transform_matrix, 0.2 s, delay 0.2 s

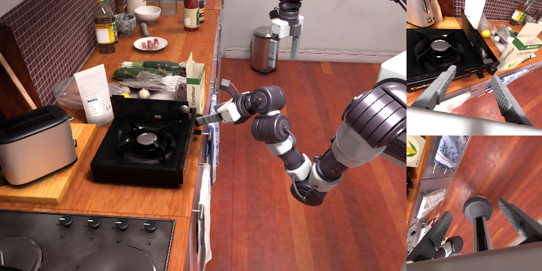R 552 -76 1123, 0 0 -100, 0 -100 0, 104. L 542 267 1044, 83 19 -53, 22 -97 0, 76. Camera -226 951 1702, 62 -53 -58, -65 -76 0
right matrix: 1.000 0.000 -0.002 0.552 0.000 -1.000 0.000 -0.076 -0.002 0.000 -1.000 1.123; gripper: 0.104
left matrix: 0.519 0.223 0.825 0.542 0.121 -0.975 0.187 0.267 0.846 0.003 -0.533 1.044; gripper: 0.076

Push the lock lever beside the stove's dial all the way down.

right matrix: 1.000 0.000 -0.002 0.553 0.000 -1.000 -0.002 -0.075 -0.002 0.002 -1.000 1.123
left matrix: 0.517 0.227 0.825 0.540 0.123 -0.974 0.191 0.269 0.847 0.002 -0.532 1.045; gripper: 0.104
